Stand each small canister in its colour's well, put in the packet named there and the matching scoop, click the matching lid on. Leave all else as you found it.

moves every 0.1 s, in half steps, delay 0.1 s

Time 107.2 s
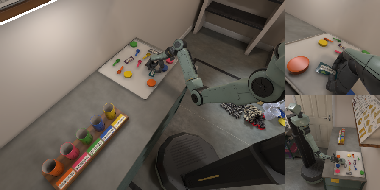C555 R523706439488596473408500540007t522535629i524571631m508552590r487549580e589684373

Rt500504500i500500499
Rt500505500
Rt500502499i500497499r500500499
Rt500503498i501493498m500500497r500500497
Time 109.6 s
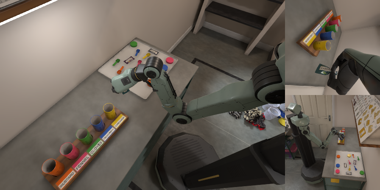C555 R470660369470571563418515444000t522543628i525562631m508554576r487551567e556682342

R438470408532456521500
R444478420526460522500
R457490440520468520500
R472504460512478514500
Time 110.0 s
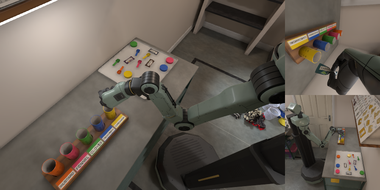C555 R455653350441550564436519426000t522543628i525562631m508554576r487551567e557683333

R484514478507488507500
R493516493502494504500
R498508499
hold
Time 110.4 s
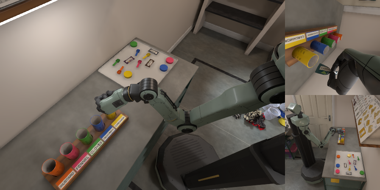C555 R452655346434544561441520422000t522543628i525562630m508554576r487551567e560685331

hold
hold
hold
hold
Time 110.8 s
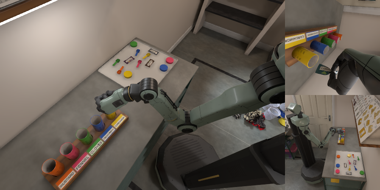C555 R452655346434544561441520422000t521543628i525563631m508554576r487551567e561685331

hold
hold
hold
hold
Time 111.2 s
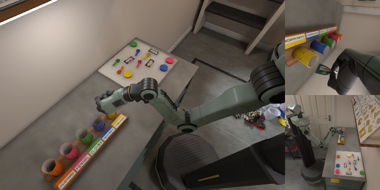C555 R452655346434544561441520422000t522543628i525563631m508554576r487551567e561685331

hold
hold
hold
hold
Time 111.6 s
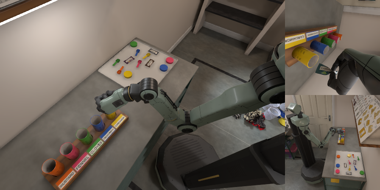C555 R452655346434544561441520422000t522543628i525563631m508554576r487551567e561685331

hold
hold
hold
hold
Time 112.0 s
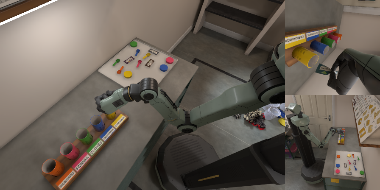C555 R452655346434544561441520422000t522543628i525563631m508554576r487551567e561685331

hold
hold
hold
Rt501506498
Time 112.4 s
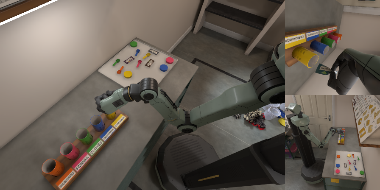C555 R452655346434544561441520422000t522543628i525563631m508554576r487551567e561685331

R500502500500500497500
R498508499498502489500
R498514499496504482500
R497522498494504481500
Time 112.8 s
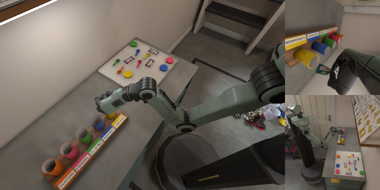C555 R452656346436547561441521422000t522543628i525563631m508554576r487551567e559684331

R497528498495504486500
R496524495497502493500
R495516489
R491508486
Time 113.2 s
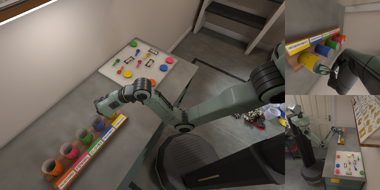C555 R451662345443555561442525423000t522544628i525563631m508554576r487551567e556683331

R489504487495500504500
R500504497486500509500
R509508509479500515500
R511510515477500518500
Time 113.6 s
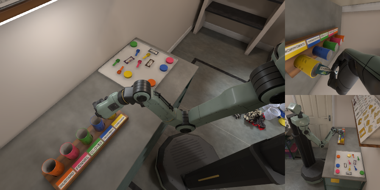C555 R450664343440556557441517421000t522544628i525563631m508554576r487551567e558684330

R513516517478500516500
R509528514486500512500
R507536510
R505530506
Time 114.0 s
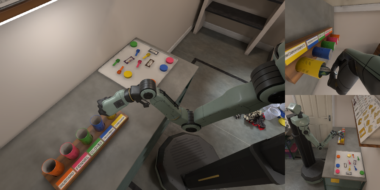C555 R452669346434557550440500420000t522543628i525563631m508554576r487551567e568688333

R502518504
R502510501
hold
R500500500
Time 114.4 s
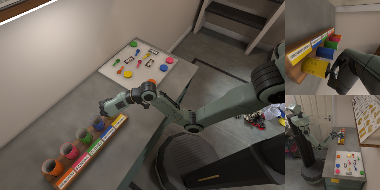C555 R453673347434557550440500420000t522543628i525563631m508554576r487551567e572690333

hold
hold
hold
hold
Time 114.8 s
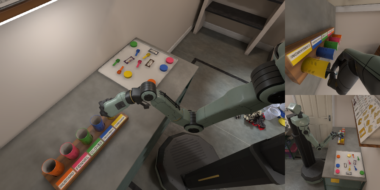C555 R452673347434557550440500420000t522543628i525563631m508554576r487551567e572690333

hold
hold
hold
hold
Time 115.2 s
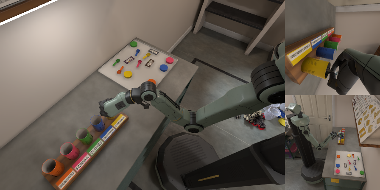C555 R452673347434557550440500420000t522543628i525563631m508554576r487551567e572690333

hold
hold
hold
hold
hold
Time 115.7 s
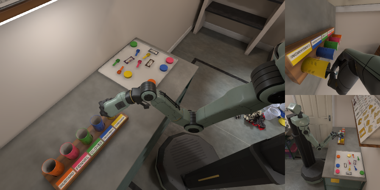C555 R452673347434557550440500420000t522543628i525563631m508554576r487551567e572690333

hold
hold
hold
Rt501502499i501498498m500500502r500500502
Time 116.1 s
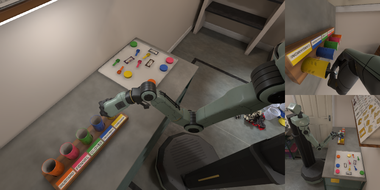C555 R452673347434557550440500420000t522543628i525563631m508554576r487551567e572690333

Rt501493501i499510500m500500505r500499506
Rt500486501i497520499m500500508r500498509
Rt500485502i497520499m500499510
Rm500499508r500499506
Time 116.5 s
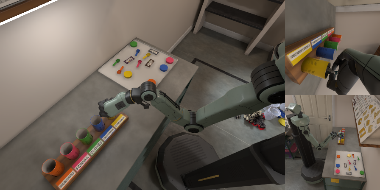C555 R452673347434557550440500420008t522536629i524573631m508553581r487550573e572690333

Rt500497499r500499504
Ri500500501m500500502
hold
Ri500499500
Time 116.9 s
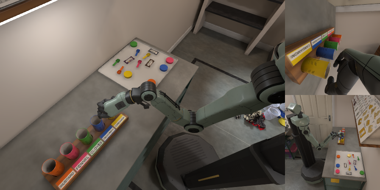C555 R452673347434557550440500420022t522528629i522586630m508552589r487548580e572690333

hold
hold
R500490503t500497500i500503500
R502482511498502499500t500495500i500505500
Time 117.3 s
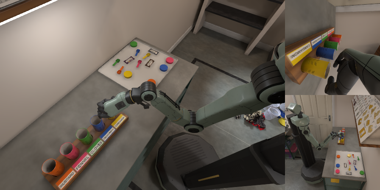C555 R452673347434557550440500420021t522528628i522585630m508552590r487548580e572690333

R506480539495512494500
R514484569491522489500
R516494593485534487500
R519508607482544484500
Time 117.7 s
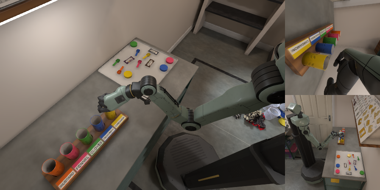C555 R454669355441561553433500426029t522523628i522589630m508552590r487548580e568688336

R520514616480548483500
R520516616477548484500
R520516616475548487500i499500500
R520518618475548490500
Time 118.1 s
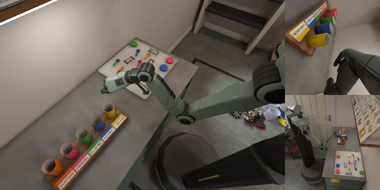C555 R460672380469576557412500453029t522523628i522590630m508552590r487548580e562684344

R522520620476548492500
R522520620475548494500
R523520618474546498500
R522520620474546501500
